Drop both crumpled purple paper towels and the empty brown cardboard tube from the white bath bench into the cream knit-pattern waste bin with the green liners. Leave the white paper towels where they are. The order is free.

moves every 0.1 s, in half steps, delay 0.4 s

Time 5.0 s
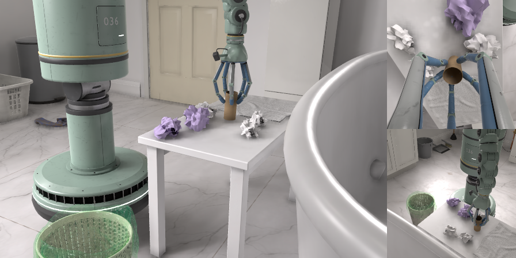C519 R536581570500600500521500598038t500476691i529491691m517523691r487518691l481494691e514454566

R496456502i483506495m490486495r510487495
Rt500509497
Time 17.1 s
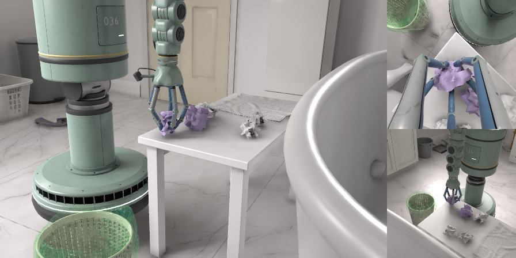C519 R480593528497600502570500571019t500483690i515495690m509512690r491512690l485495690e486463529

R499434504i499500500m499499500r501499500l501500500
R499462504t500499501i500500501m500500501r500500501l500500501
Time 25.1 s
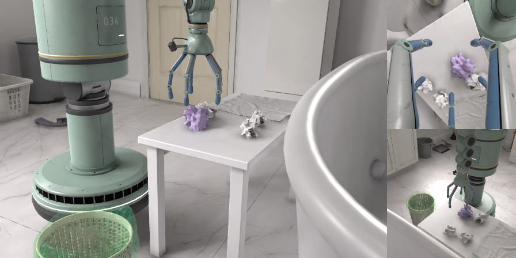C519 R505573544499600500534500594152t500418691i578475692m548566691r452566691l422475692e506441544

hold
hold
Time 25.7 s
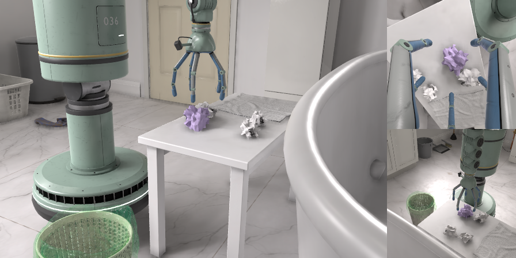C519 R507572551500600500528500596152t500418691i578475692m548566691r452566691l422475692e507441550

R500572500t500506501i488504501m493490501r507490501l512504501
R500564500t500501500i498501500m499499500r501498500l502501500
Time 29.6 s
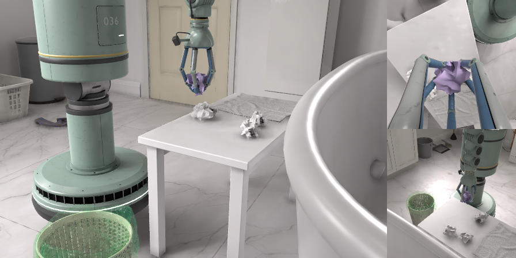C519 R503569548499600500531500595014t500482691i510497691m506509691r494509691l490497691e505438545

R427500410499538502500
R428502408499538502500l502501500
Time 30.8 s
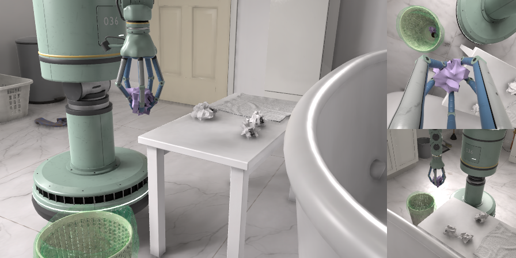C519 R461570494501600501590499544025t500482692i518494692m511515691r489515691l483494692e458439487

R442554423485532496500e416558482
R445562432485530496500e436566496
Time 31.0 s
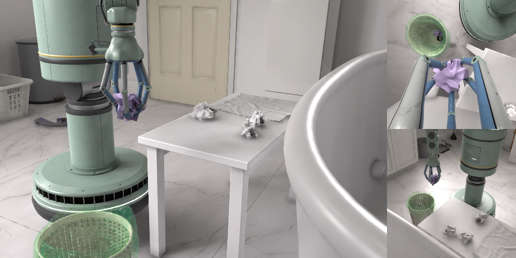C519 R455571487502600498593499536025t500482692i518494692m511515691r489515691l483494692e453440484

R457560445486524498500e470564511
R464556462489516501500e494560510
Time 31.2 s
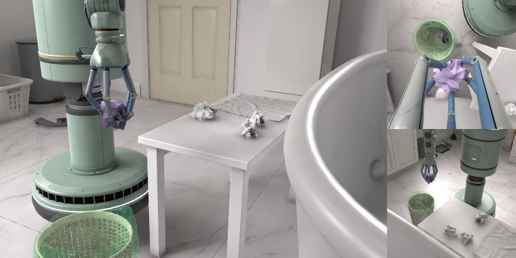C519 R449575478503600494597498523025t500482692i518494692m511515691r489515691l483494692e443444479

R471554466489512501500e504556495
R476568469491512498500
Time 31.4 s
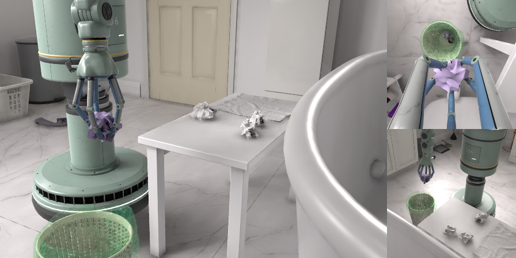C519 R441582468504599488600497509025t500482692i518494692m511515691r489515691l483494692e431453476

R480586470491512498500
R486596480494510498500
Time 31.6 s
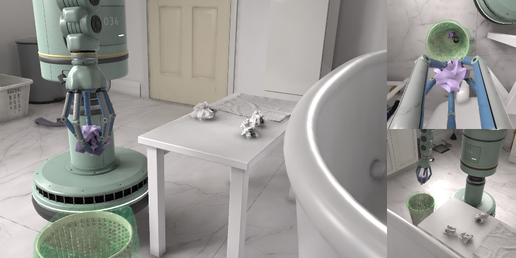C519 R436588463504599484600496501025t500482692i518494692m511515691r489515691l483494692e430459477

R492594488494508498500
R496580492
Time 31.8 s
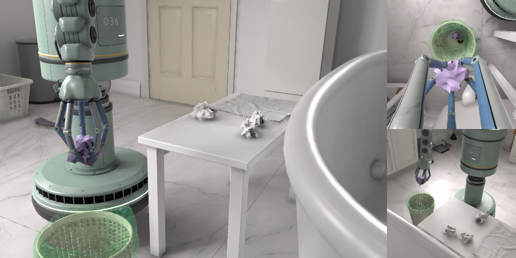C519 R433594459503598482600496497025t500482692i518494692m511515691r489515691l483494692e430466475

R501564496
R502544501
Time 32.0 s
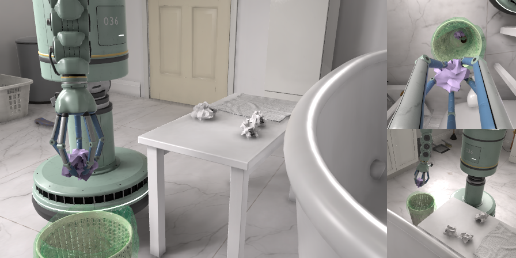C519 R431604456503598480600496492025t500482692i518494692m511515691r489515691l483494692e430477474

hold
R500506503
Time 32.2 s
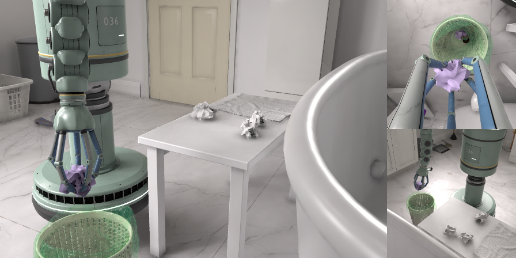C519 R430613455503598478599495490025t500482692i518494692m511515691r489515691l483494692e430486475

hold
hold
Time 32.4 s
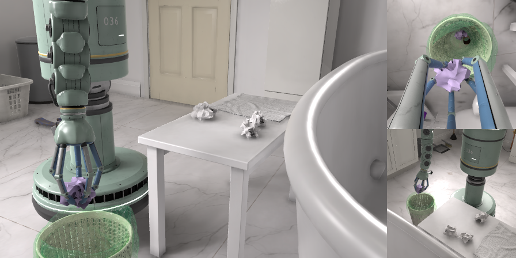C519 R430619455503598478599495490025t500482692i518494692m511515691r489515691l483494692e429491477

hold
R500496500t500496500i503499500m502503501r498503501l496499500
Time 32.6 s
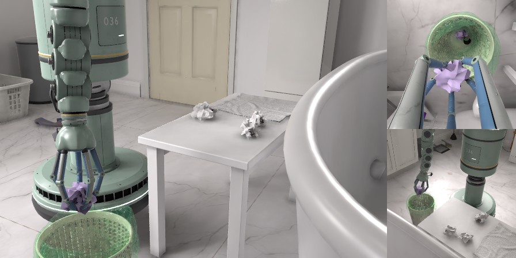C519 R430620454503597478599495490025t500482692i518494692m511515691r489515691l483494692e429491477

R500494500t500491500i509497500m505507501r495507501l491497500
Rt500486500i513496500m508511500r492511500l487496500
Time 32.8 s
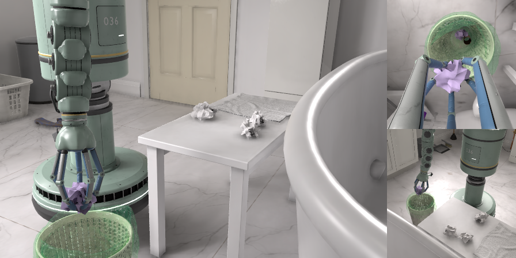C519 R430620454503597477599495490025t500482692i518494692m511515691r489515691l483494692e430491477

Rt500484500i515495500m510513500r491513500l485495500
Rt500484500i516495500m510514500r490514500l484495500
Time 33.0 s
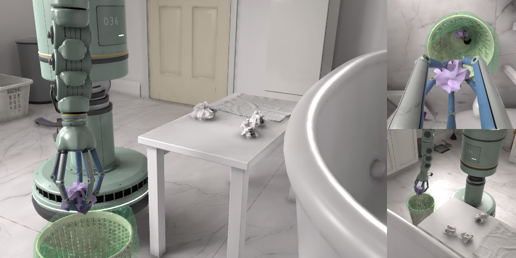C519 R430620455503597477599495490026t500482692i518494692m511515691r489515691l483494692e430491477

R500498500t500484500i516495500m510514500r490514500l483495500
R500486500t500484500i516495500m510514500r490514500l484495500
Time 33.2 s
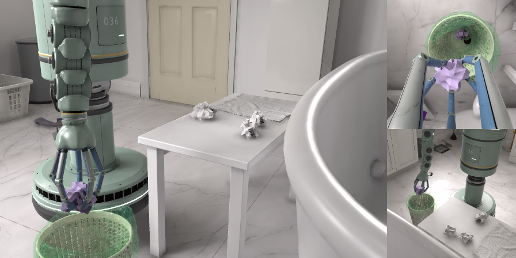C519 R430620454503597477599495490043t500472692i526491692m516522692r484522692l474492692e430491477

R500470500t500484500i516495500m510514500r490514500l484495500
R498442499t500484500i517495500m510514500r490514500l484495500
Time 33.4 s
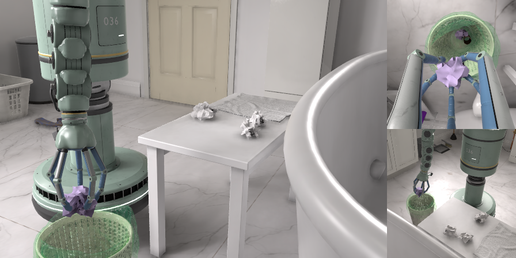C519 R430620454503597477599495490066t500460692i537488692m523531692r477531692l464488692e430491477

R498418496t500484500i517495500m510514500r490514500l484495500
R500408500t500484499i516495499m510513499r490513499l484495499
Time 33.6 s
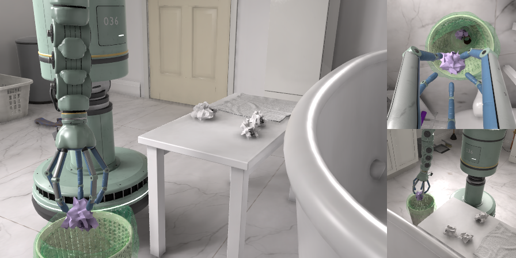C519 R430619455503597477599495490088t500449692i547485692m529540692r471540692l453485692e430490477

R501408496t500484499i516495499m510513499r490513499l484495499
R501420496t500487500i512496500m507510500r493510500l487496500
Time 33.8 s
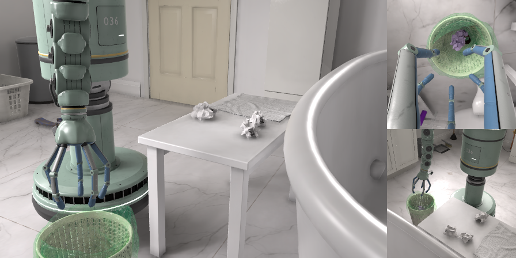C519 R430615455503597477599495490105t500441692i555482692m534547692r466547692l445482692e430488476

R503438497t500493500r496506500l493498500
R503464500t500498500
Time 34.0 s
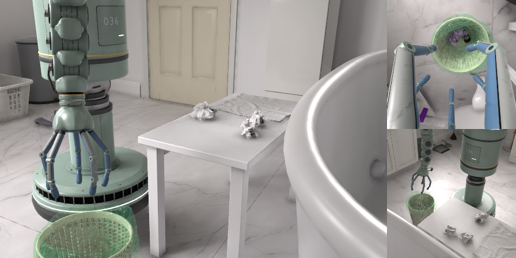C519 R430603455503597477599494490134t500427692i569478692m543559692r457559692l431478692e429474475

hold
hold
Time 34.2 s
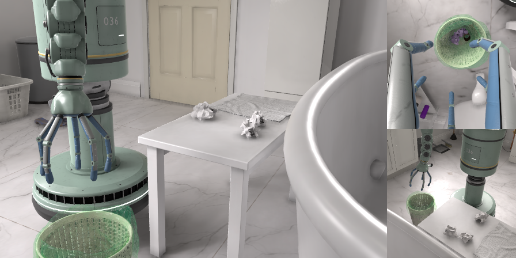C519 R430595455503597477599494490154t500417691i579474691m549567691r451567692l421474692e427466475

hold
hold
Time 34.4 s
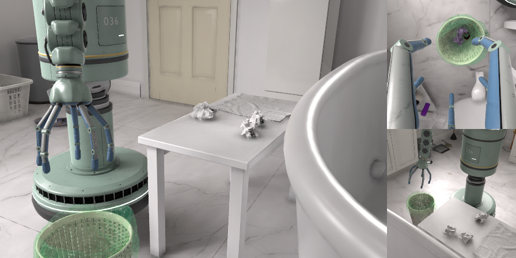C519 R430590455503597477599494490158t500415691i581474692m550569692r450569692l419474692e426461477

hold
hold
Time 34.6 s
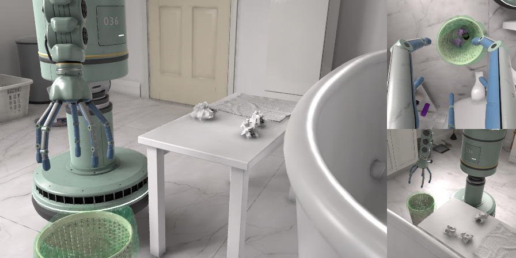C519 R430590455503597477599494490158t500415691i581474692m550569692r450569692l419474692e426461477

hold
hold
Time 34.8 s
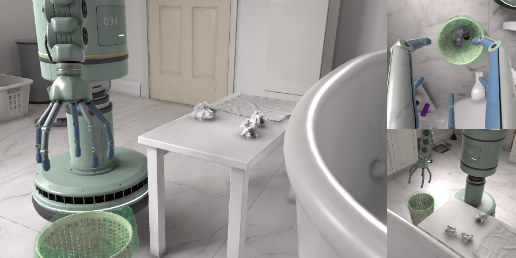C519 R430590455503597477599495490158t500415691i581474692m550569692r450569692l419474692e426461477

hold
hold
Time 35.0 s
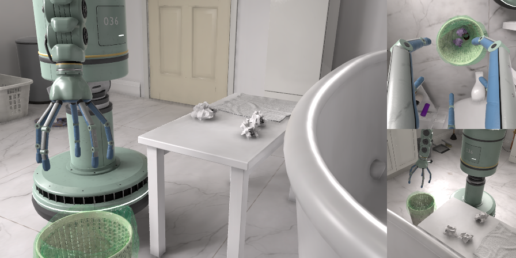C519 R430590455503597477599495490158t500415691i581474692m550569692r450569692l419474692e426461477

hold
hold
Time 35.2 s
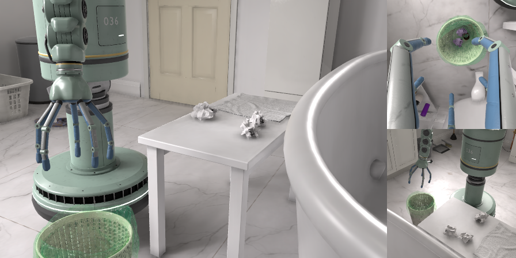C519 R430590455503597477599495490158t500415691i581474692m550569692r450569692l419474692e426461477

hold
hold
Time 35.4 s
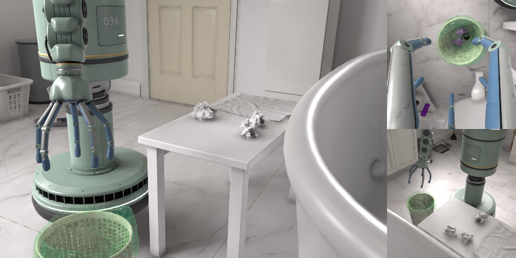C519 R430590455503597477599495490158t500415691i581474692m550569692r450569692l419474692e426461477

hold
hold
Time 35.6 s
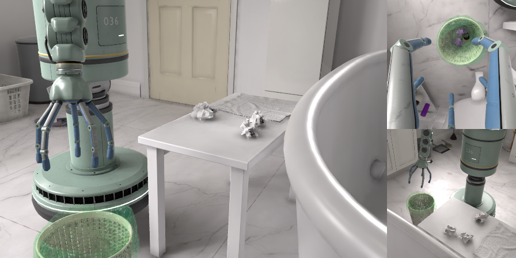C519 R430590455503597477599495490158t500415691i581474692m550569692r450569692l419474692e426461477

done
